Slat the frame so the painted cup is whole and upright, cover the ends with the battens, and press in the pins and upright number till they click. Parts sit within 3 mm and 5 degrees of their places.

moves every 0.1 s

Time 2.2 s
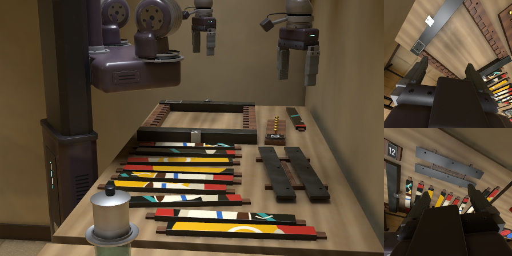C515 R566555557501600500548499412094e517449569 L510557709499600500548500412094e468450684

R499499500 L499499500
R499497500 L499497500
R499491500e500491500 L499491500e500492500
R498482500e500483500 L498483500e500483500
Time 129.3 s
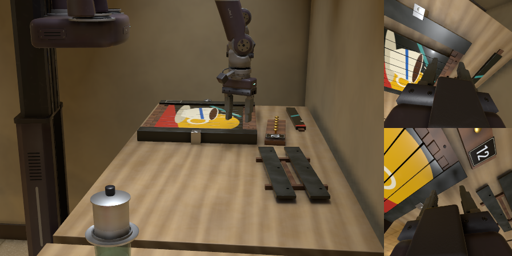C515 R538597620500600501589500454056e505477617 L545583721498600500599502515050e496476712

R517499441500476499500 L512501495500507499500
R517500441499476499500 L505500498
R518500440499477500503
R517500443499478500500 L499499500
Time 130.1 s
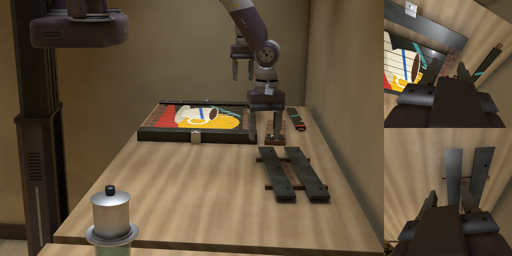C515 R551598575501600500599499513059e506487587 L548583719499600500599501511050e497478711

R503506489499495500500
R501504496
hold
hold
hold
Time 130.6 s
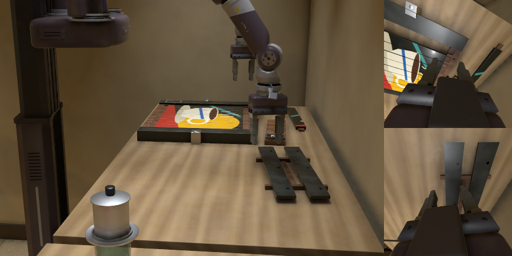C515 R551600574500600500599500516059e506491585 L548583720499600500599501511050e497478711

hold
L499499501
R499498502 L499499502
hold
hold
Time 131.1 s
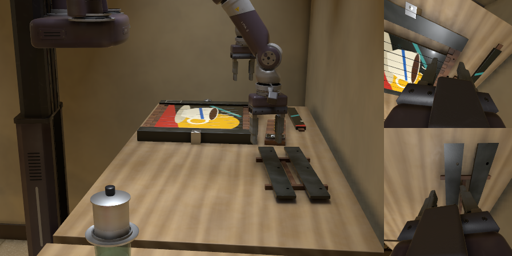C515 R551600574500600500599500516059e506490586 L548583720499600500599501511050e497478711

hold
B501500500
B507501495
B518501488
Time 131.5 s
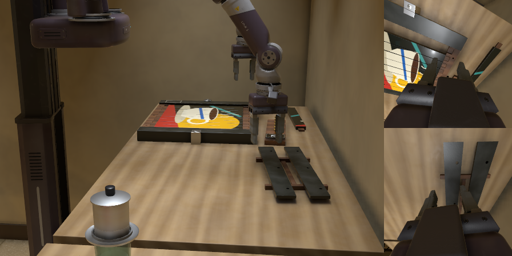C515 R552599573501600500599499515059e507490585 L550583719499600500600501510050e499478711

B531502480
R503502500 B541503473
B547503469
B549502467
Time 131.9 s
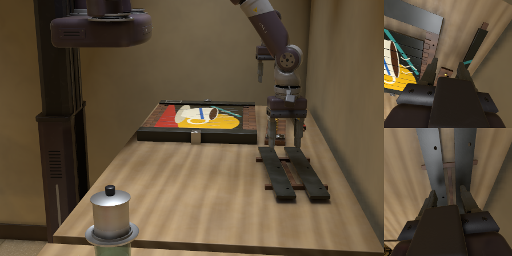C515 R564600563500600499600500507059e518491580 L574583709499600500600501501050e520479706

B547502469
B540502473
B530502479
R496497501500500499500 B518502487
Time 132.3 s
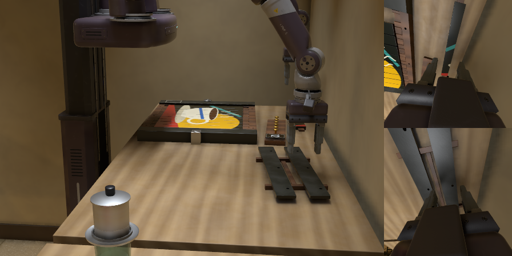C515 R573600553500600500600500499059e529490573 L595583698499600501600502494050e541478698

hold
hold
hold
hold
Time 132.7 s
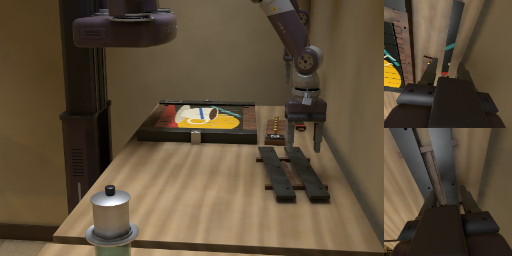C515 R572599553501600499600499499059e530490572 L594583698499600501600501494050e543478698

hold
hold
hold
hold
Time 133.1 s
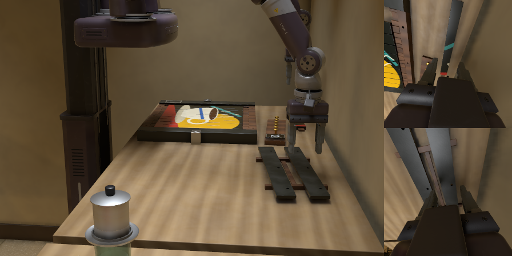C515 R573600553501600500600499499059e530490573 L595583698499600501600501494050e544478698

R496498502 L498504501
R496498502 L499511500
L500522500
R499499501 L500530500
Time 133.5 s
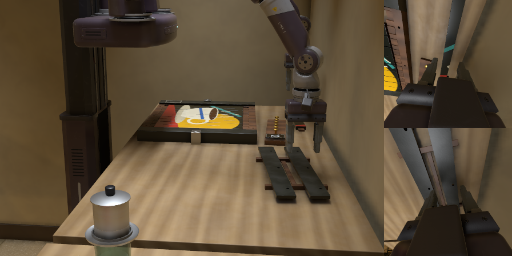C515 R572600554501600499600499499059e530490573 L595591698498600501600502494050e544483698

L499531500
L499528500499500499500
L499520501
L499512501
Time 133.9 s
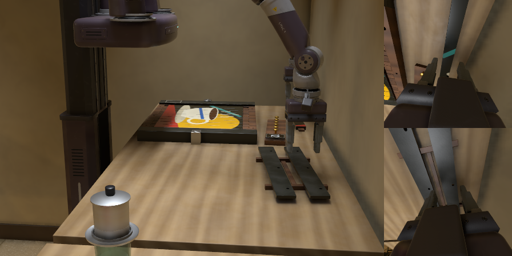C515 R572600554501600499600499499059e530489573 L595601698499600500600501494050e545495698

hold
hold
L499499500
hold
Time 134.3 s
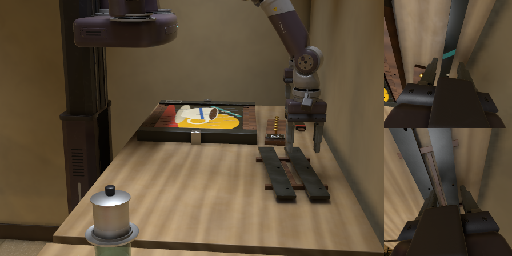C515 R572600554501600500600499499059e530489573 L595602698499600500600501494050e545496698

hold
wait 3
L500506500500500500491
L500514501
L500519501
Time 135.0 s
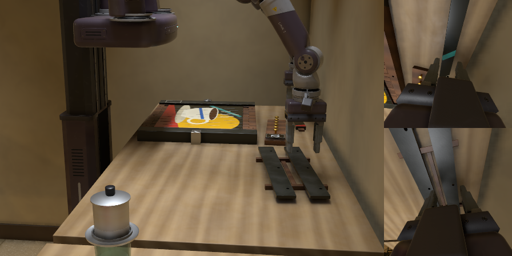C515 R572600554501600500600499499059e530489573 L595606698499600500600501494041e545500698

L500521501
L499518500
L498512500
L498507500
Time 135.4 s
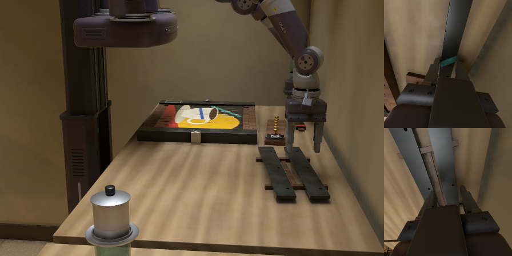C515 R572600554501600500600499499059e530489573 L595614698499600500600501494041e544509698

L499503500
hold
hold
L499499501500500499460
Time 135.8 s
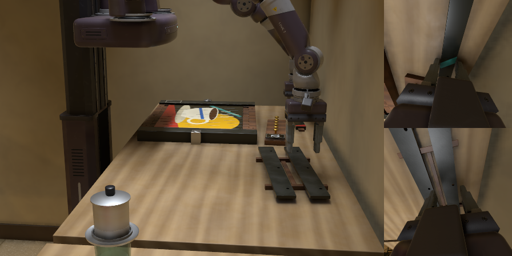C515 R572600554501600500600499499059e530489573 L596615698499600500600501494041e544510698

L499499501500500499460
L498499501500500500460
hold
hold
hold
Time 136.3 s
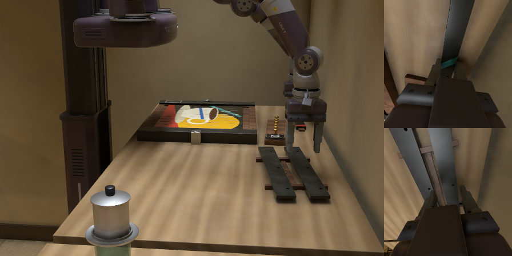C515 R572600554501600500600499499059e530489573 L596615698499600500600501494033e544510698

R498494501 L499492500
R498488501500500499500 L499484500
R499478500 L497471501500501500500
R498470500 L493459503500503500500
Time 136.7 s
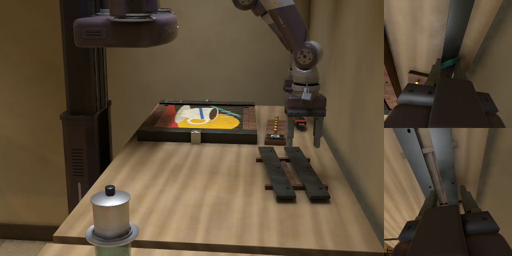C515 R572595554502600499600498499059e530484573 L595608698500600500600500493033e545502698

R498468501 L480453506500510500500
R499471501 L467455510500518501500
R499479501 L454467513501525501500
R499487500 L444480516501530501500
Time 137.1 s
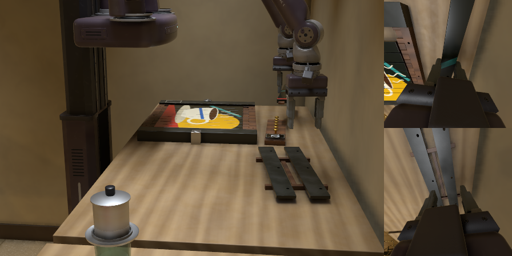C515 R572583554502600499600498499059e528474574 L583590702501600500595499468033e541476700

R499494500 L440490517500532502500
L439494517500533502500
L438496517500533501500
L439496517500533501500
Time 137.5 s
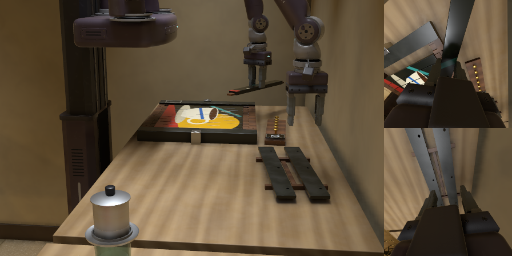C515 R572582554502600500600498499059e528473574 L557587709501600500568499427033e532464706

L439495518501533501500
L439495518501533501500
L441496516500532501500
Re500501500 L443496515500531501500e480494522
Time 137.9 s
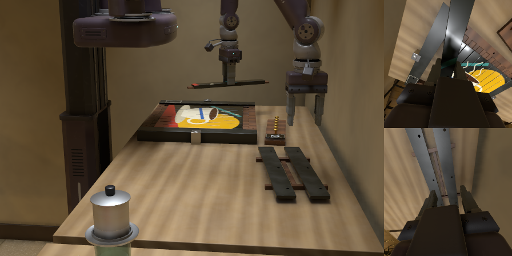C515 R572582554502600500600498499059e528473574 L531585717501600500525499403033e524458715

L452496514500526501500
L463496512501520501500
L474498507501514501500
L484498504501508501500
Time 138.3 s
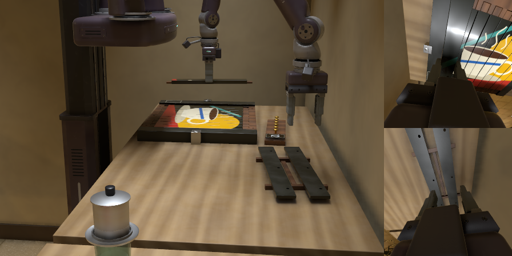C515 R572582554502600500600498499059e528473574 L514584721500600499493499400033e517456723

L492499502500504501500
hold
hold
hold
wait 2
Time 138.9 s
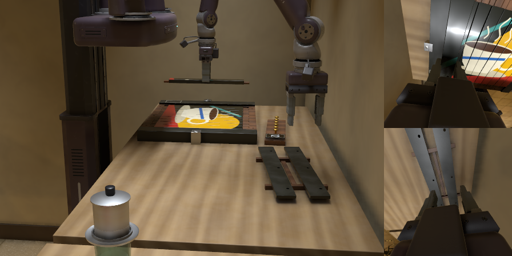C515 R572582554502600500600498499059e528473574 L513584722499600499489499401033e516456724

hold
L498509501
L497521502500500501500
L497530501
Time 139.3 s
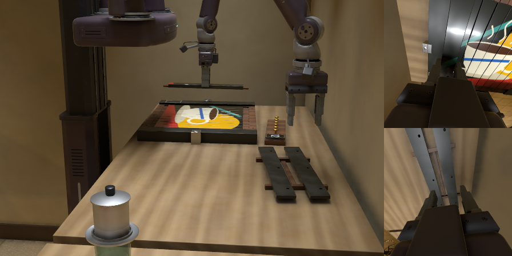C515 R572582554502600500600498499059e528473574 L512590722498600499489499401033e518461725

L498535501501500501500
L499533501501500502500
L499528500
L499518500500500501500
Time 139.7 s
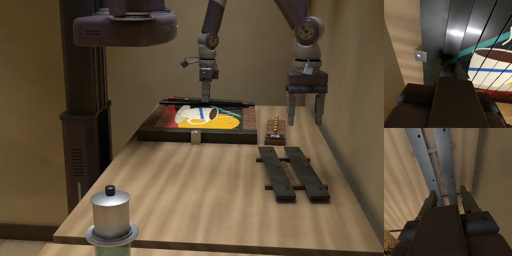C515 R572582554502600500600498499059e528473574 L512604722495600500489499401034e523477727

L499509500500500501500
L502504500
L504504499
hold
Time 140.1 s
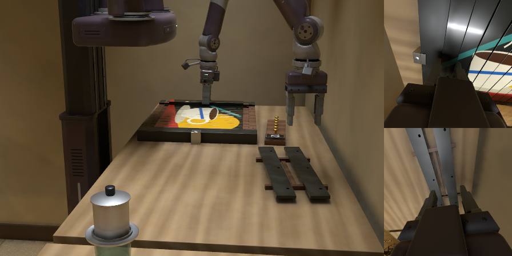C515 R572582554502600500600498499059e528473574 L513605722495600501490500401034e524479726

L501505500499500499510
L501505500499500498507
hold
L499499501499500500500
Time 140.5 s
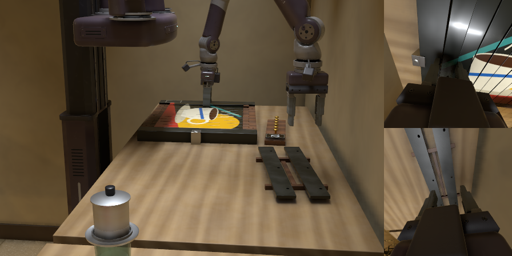C515 R572582554502600500600498499059e528473574 L513607722496600500490500401040e524480726

hold
hold
hold
hold
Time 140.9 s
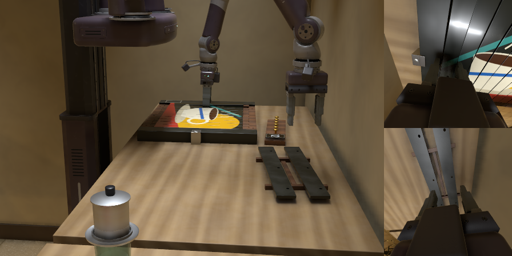C515 R572582554502600500600498499059e528473574 L513607722496600500490499401041e524480726

L500498501500500498503
L501497501500500496500
L505498500
L511499498
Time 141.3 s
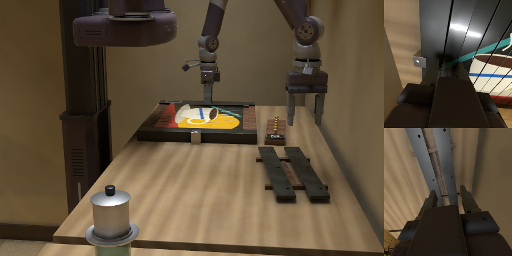C515 R572582554502600500600498499059e528473574 L515606722499600500490500401044e523479727

L524499497
L534499496
L536499496
L532499496
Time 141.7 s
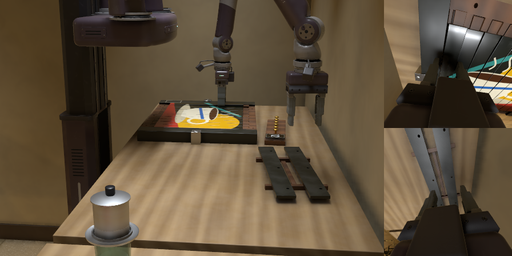C515 R572582554502600499600498499059e528473574 L529606721499600500490500401044e528479721

L522499498
L513499499500500499500
L506500500e505502498
Re500501500 L501501500e506502501
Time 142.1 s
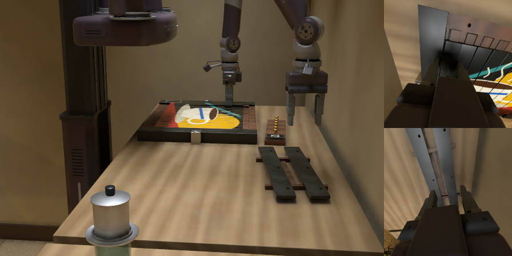C515 R572582554502600500600498499059e528473574 L535606720499600500490500401044e531479718

hold
hold
hold
hold
L499500501500500500460
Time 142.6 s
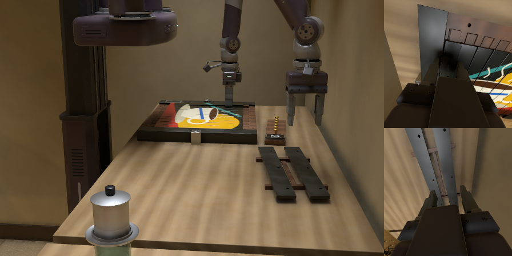C515 R572582554502600500600498499059e528473574 L535606720499600500490500401044e532479719

L499500501500500500460
L499499500500500500460
L499499500500500500490
L499499500500500500490
L498499500500500500490
L497499500
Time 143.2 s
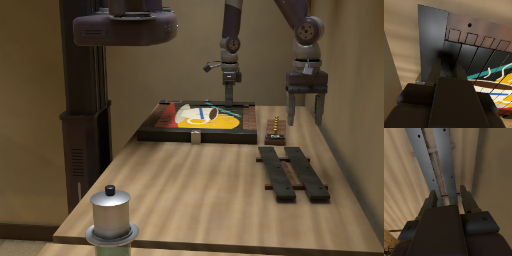C515 R572582554502600500600498499059e528473574 L534607720499600500489500401033e532479719

L497499500
L498499500500500500510
hold
hold
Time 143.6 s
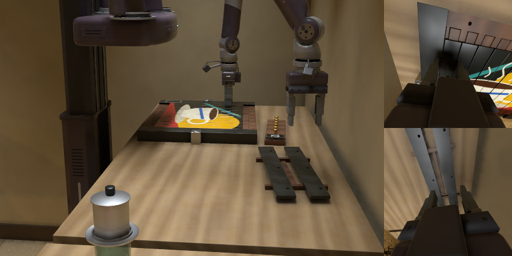C515 R572582554502600500600498499059e528473574 L534607720499600500489500401043e532479719

hold
L499499500
L499495500
L499490500500500500506
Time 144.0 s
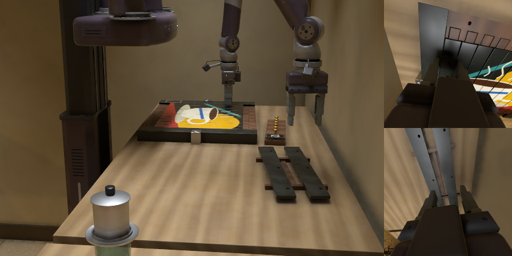C515 R572582554502600500600498499059e528473574 L534605720499600500490500401043e531478719

L499491500
L499496500
hold
hold
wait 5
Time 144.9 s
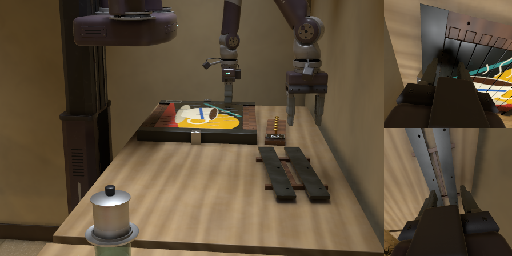C515 R572582554502600500600498499059e528473574 L534604720499600500490500401049e531476719

R500504500 L499494501
R500510500 L499488501
R500520499 L496479503
R501528498 L492472505
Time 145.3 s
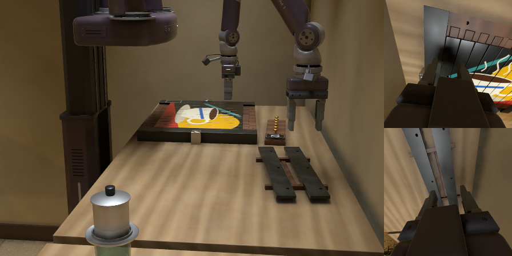C515 R573587554501600500600499499059e529478573 L533599721499600500489500401049e530471719

R501530499 L487467509
R501526499500500500500 L483465512
R500518500 L483469512
R500511500 L486476510
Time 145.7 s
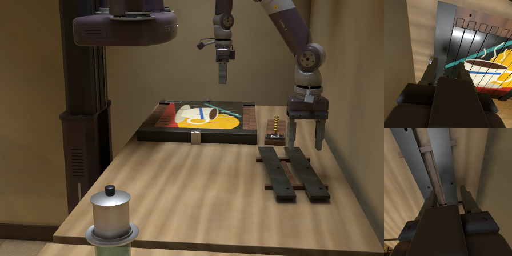C515 R573598553501600500600499499059e530490573 L528584725500600500490500401049e522457723

R500505500 L490484506
L493490503
L496496501
hold
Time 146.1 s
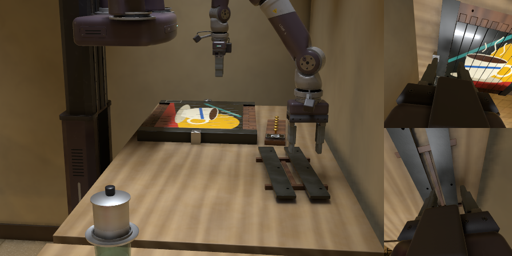C515 R573600553501600500600499499059e530491573 L525579727500600500489500401049e520452724

hold
hold
hold
hold
Le495501498
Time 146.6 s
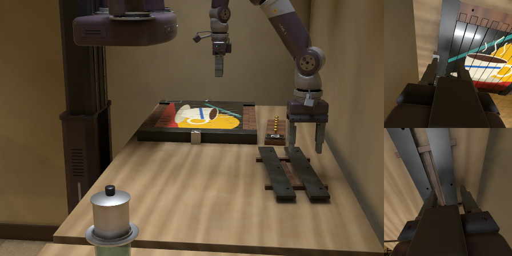C515 R573600553501600500600499499059e530491573 L525579727499600500489500401049e520452724

hold
hold
hold
R499506500500500500494 Le495501498
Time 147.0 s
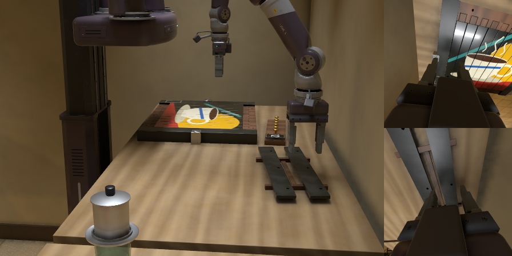C515 R573600553501600500600499499059e530491573 L525579727499600500490500401049e519452724

R500514500 Le495501498
R499519500 Le495501498
R499520500 L499499500e496501498
R499517500 Le495501498
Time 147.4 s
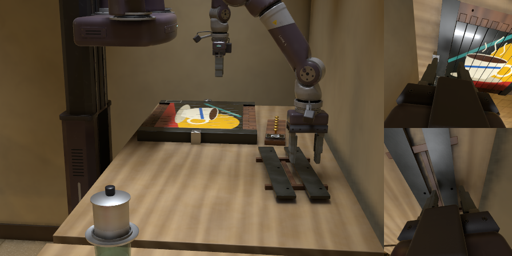C515 R574608553501600500600499499053e530500573 L525579727499600500490500401049e518452724

R499512500
R499506500
R499503500
R500501500
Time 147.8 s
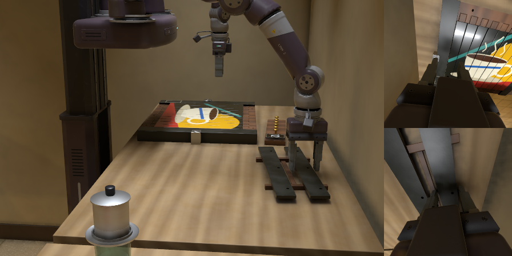C515 R574612553501600500600499499053e529504573 L525579727499600500490500401049e519452724

hold
hold
R498499500500501500460
R499499500500501500460
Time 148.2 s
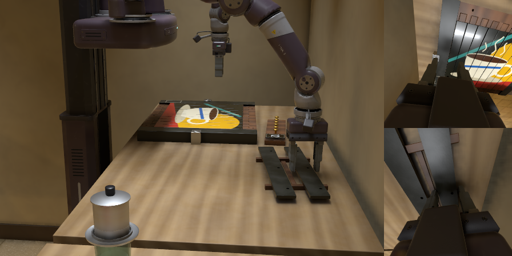C515 R574612553501600500600499498044e529504573 L525579727499600500490500401049e519452724

R499499500500500500460
R499499500500500499490
R499499501500500499490
R499499501500500500490
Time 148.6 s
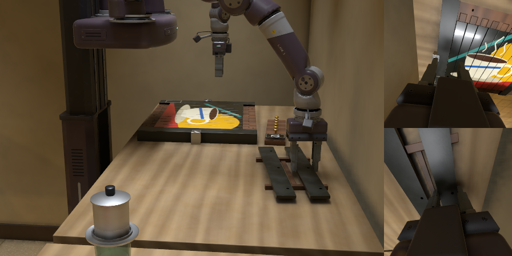C515 R574612553502600500600498498044e529504573 L525579727499600500490500401049e519452724

R499499500
hold
hold
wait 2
R499493500
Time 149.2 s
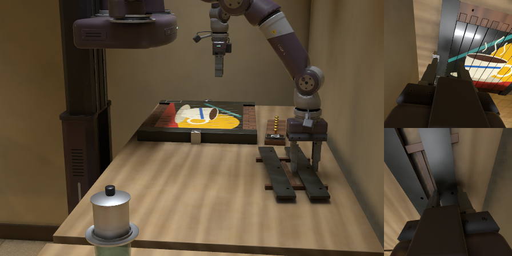C515 R574612553501600500600499498044e529504573 L525579727499600500490500401049e519452724

R499484501
R499472502
R497461507
R495456520
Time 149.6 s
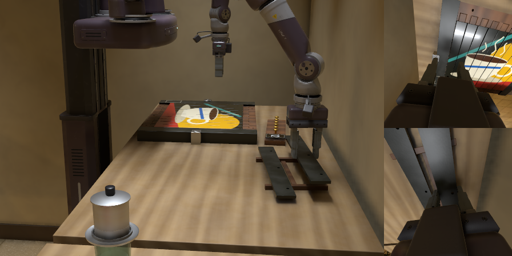C515 R574601554502600500600498498044e530491573 L525579727499600500490500401049e519452724

R492458534500501501500
R490471547
R488484556501501501500
R487492560
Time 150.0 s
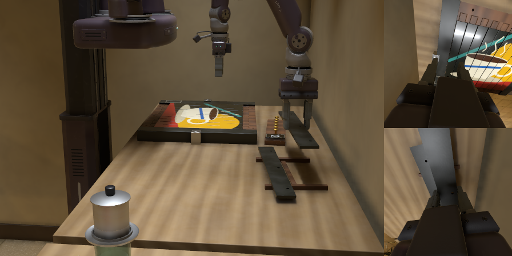C515 R570588574501600499600498496044e531474585 L525579727499600500490500401049e520452724

R488496560501501500500
R488497560501501500500
R487496560501501500500 L499499500
R487496559501501501500
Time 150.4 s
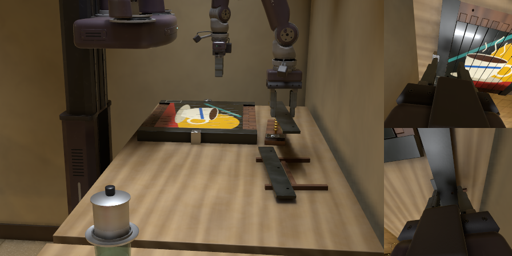C515 R566587600502600500600498495044e531468602 L525579727499600500489500401049e520452724

R487497560501501501500
R488497561501501500500
R488497559501501500500
R488497559501501500500
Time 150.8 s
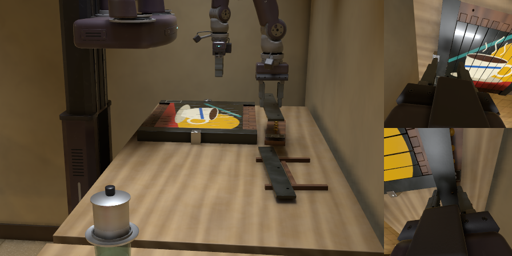C515 R561586627501600500600499493044e528467620 L525579727499600500489500401049e520452724

R488496559501501500500
R488496559501501500500
R488497560501501500500
R488497558501501500500
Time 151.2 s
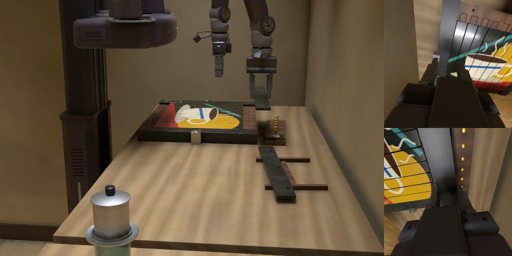C515 R557584653501600500600499491044e523467637 L525579727499600500489500401049e520452724

R489497553501501500500
R491497544
R493498534
R494499524501501500500
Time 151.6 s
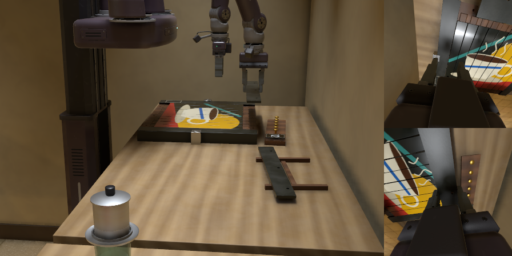C515 R553584673501600500600499490044e518470648 L525579728499600500489500401049e520452724

R496498517
R497499508
R498499502
hold
